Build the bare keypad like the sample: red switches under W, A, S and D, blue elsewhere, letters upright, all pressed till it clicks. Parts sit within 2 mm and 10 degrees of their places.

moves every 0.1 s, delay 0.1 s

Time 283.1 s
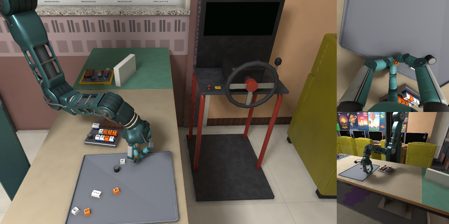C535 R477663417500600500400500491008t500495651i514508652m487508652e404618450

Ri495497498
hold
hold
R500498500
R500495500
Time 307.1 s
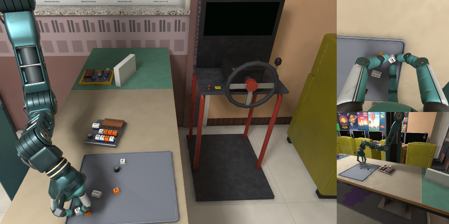C535 R436662363500600500408499539023t500480652i517510652m483510653e397614430

R501488500500507500500
R501494500500514500500t500499500
R502496500500522500500
R502496500500526500500
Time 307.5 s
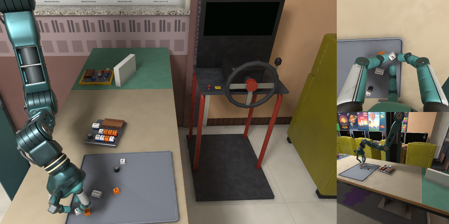C535 R436658362500600500414500551026t500479652i518510652m482511653e397614431

R502495500499524500500
R501497500499519500500
R501498500500514500500
R501499500500511500500
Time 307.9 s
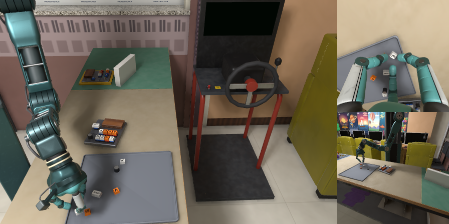C535 R437656362500600500434500575026t500479652i518510652m482511653e398615433

R501501500500507500500
R500504500
R500505500
hold
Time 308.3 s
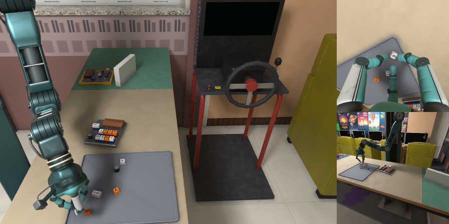C535 R437657362500600500440500580026t500479652i518510652m482511653e399615434

R500502500
hold
hold
hold
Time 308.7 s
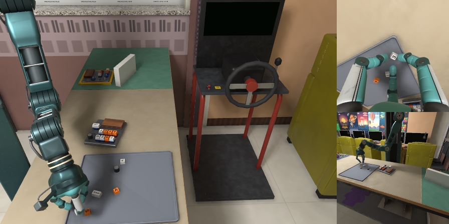C535 R437658362500600500440500580026t500479652i518510652m482511653e398616434

R499505500500498500500
R499509500500497500500
R499510500500497500500
R500507500
R500505501
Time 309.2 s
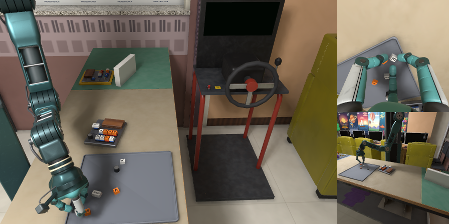C535 R437660362500600500438500578026t500479652i518510652m482511653e398616434

hold
hold
hold
Rt500505500i496498500m505497500
hold
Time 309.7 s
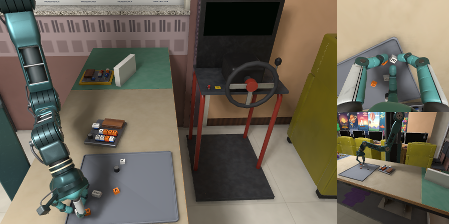C535 R437662362500600500437500578026t500479652i518510652m482511653e398616435

Rt500505500
Rt500505500i496498500m505497500
Rt500505500i496498500m505497500
Rt500505500i496498500m505497500
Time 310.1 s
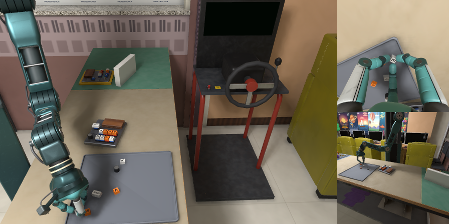C535 R437662362500600500437500578015t500485652i514508652m487508653e398616435

Rt500505500i496498500m505497500
Rt500505500i496497500m501500499
Rt500505500i495497500
Rt500502500i498499499m504498499
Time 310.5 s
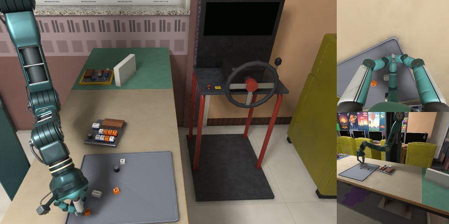C535 R437662362500600500437500578006t500491653i512507653m490506654e398616435

Rt500502498i495497496m507496497
hold
Ri495497497
hold
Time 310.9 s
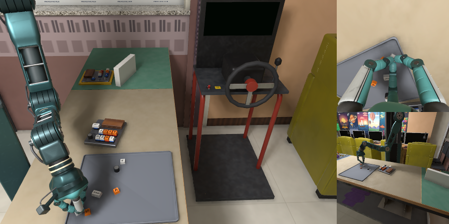C535 R437661362500600500437500578004t500494651i511506653m491505653e398616435

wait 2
R501501501500499500500
R501501502500493500500
R500501503500485500500
R500501505500475500500
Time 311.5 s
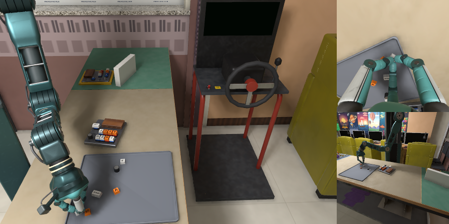C535 R437661363500600500435500576004t500493651i511507653m491505653e398616435

R500501506500467500500
R499502506500460500500
R499502506500455500500
R499501505501453500500
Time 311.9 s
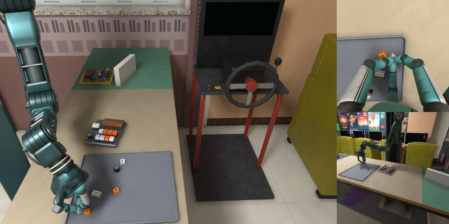C535 R437661365500600499409500541004t500493651i511506653m491505653e397615433

R500501504501454500500
R500501503501458500500
R500501502501463500500
R500501501501473500500
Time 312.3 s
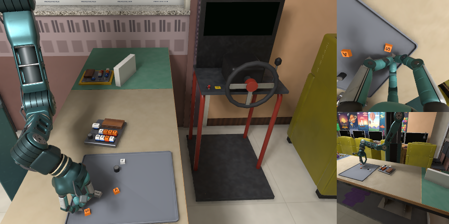C535 R437661366500600499402500479004t500492652i511506653m491505653e398612425

R500501501501482500500
R500501500500491500500
R500501500
hold
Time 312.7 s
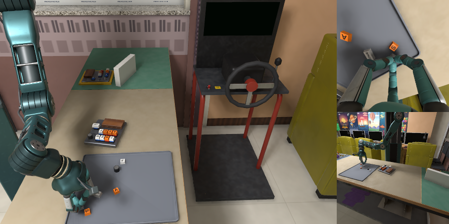C535 R437661367500600500412500452004t500492652i511506653m491505653e399609421

hold
Rt500501500i496498498m505497498
Rt500496501i500500499m500500499
Rt500490501i504502500m494504500
Rt500488501i506503500m492505500
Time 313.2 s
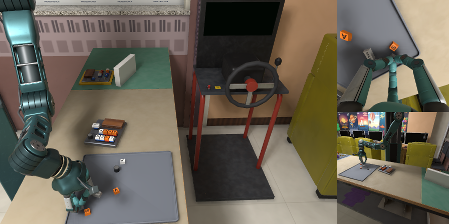C535 R437661367500600500412500452005t500491652i511507652m491505653e399609421

Rm492505500
R500500500
Rm498501500
hold
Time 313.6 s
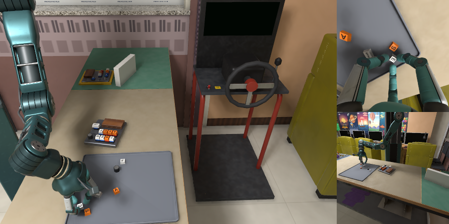C535 R437662367500600500412500452023t500480653i517510653m483510652e399609421

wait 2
R500493500t500499500i502501500m499501500
R500487500500501500500
R499488500500506500500
R499494501500514500500
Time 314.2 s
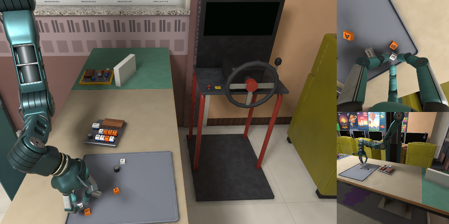C535 R437658367500600499412500453025t500479653i518511653m482510652e399609420

R498496501501522500500
R498496501501526500500
R498496501500523500500
R498497501499519500500
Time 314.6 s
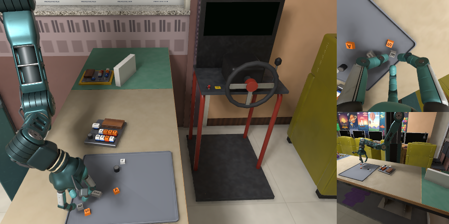C535 R436657367500600501402500482026t500479653i519511653m482511652e398611424

R499497501499515500500
R499499501500511500500
R500502500500506500500
R500505500
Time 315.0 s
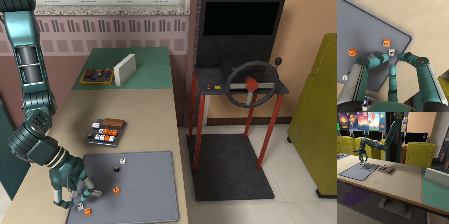C535 R435656367500600500400500501026t500479653i519511653m482511652e397613428

R500505500
R500503500
R500502500
hold
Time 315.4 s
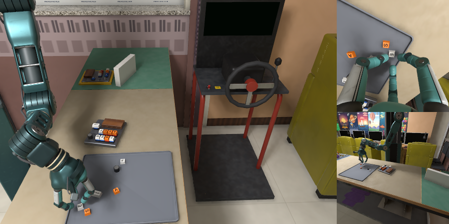C535 R436657367500600500400500502026t500479653i519511653m482511652e397614429

hold
hold
R501501501500504500500
R503504501500508500500
R503508501
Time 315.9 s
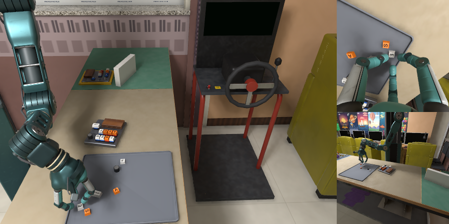C535 R436658367500600500400500502026t500479653i519511653m482511652e397614429

R501510500
R500510500
R500509500
R500506500
